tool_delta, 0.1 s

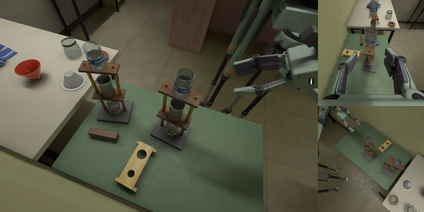R 219 284 269, -76 60 24, 29 -1 96, 69. Base. Camera 1476, 3 84 54, 100 -4 0

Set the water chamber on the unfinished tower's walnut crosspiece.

done
